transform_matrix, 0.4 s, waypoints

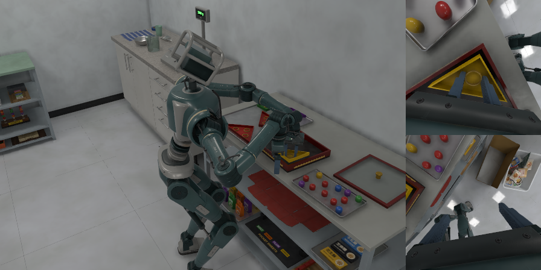R 298 -405 216, 0 -1 -100, -32 -95 1, 110. L 480 -161 65, 0 0 -100, -87 49 0, 36. Base. Camera -210 -1566 1118, 15 84 -52, 98 -20 -5
right matrix: 0.947 -0.321 -0.002 0.298 -0.321 -0.947 -0.007 -0.405 0.000 0.007 -1.000 0.216; gripper: 0.110
left matrix: -0.487 -0.873 0.002 0.480 -0.873 0.487 -0.002 -0.161 0.001 -0.003 -1.000 0.065; gripper: 0.036
base: 0.000 0.000 0.000

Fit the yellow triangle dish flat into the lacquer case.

left matrix: -0.488 -0.873 0.002 0.475 -0.873 0.488 -0.002 -0.165 0.001 -0.003 -1.000 0.058; gripper: 0.030
